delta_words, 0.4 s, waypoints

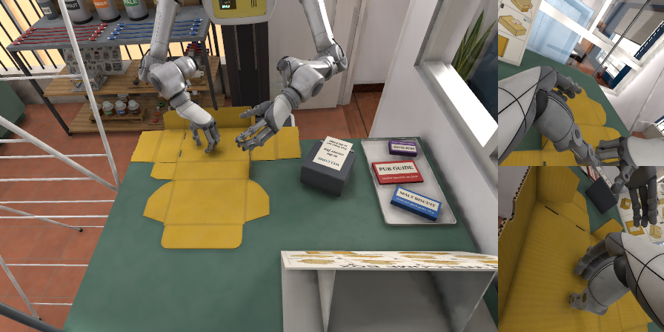R -193 670 704, -8 98 -19, 89 -1 -46, 32, tips 15 27 134, 25 75 135, 6 74 135, -11 75 131. L -61 556 646, -92 38 0, 1 3 100, 104, tips 9 10 133, 25 -112 135, 7 -113 136, -11 -113 132. Base. Camera 690, -5 75 66, 100 7 0

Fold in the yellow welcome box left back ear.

R left 2 down 13 tipnear 2 tipleft 2 open 2t500500500i501503501m500500500 L down 16 near 35 tipaway 2 cw 1 tipleft 13t500500500i500501500m500500500r500500500 B500500500
